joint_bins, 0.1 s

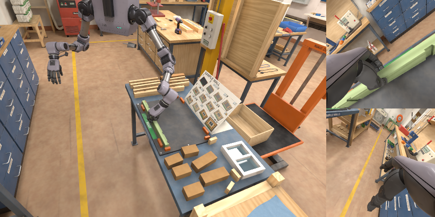R joints -11 24 126 35 -76 -14, 399 -290 157, 0 0 -100, 87 50 0, 96, tips 15 -12 123, 26 105 124, 5 106 125, -16 106 122, -40 102 103. L joints 4 41 77 74 -66 -66, 434 475 44, 0 1 -100, -66 75 0, 21, tips 15 -27 124, 22 -63 125, 5 -63 125, -12 -43 56, -28 -40 51. Torso joints 615. Base. Camera 1290 757 894, -75 -19 -64, -31 95 8

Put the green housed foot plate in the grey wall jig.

128 128 128 128 128 128 255 128 128 128 128 128 128 128 128 128 128 128 128 128 128 128 128 128 128 128 128 128 15 128 128 128 128 128 128 128 128 128 128 128 128 128 128 128 128 128 128 128
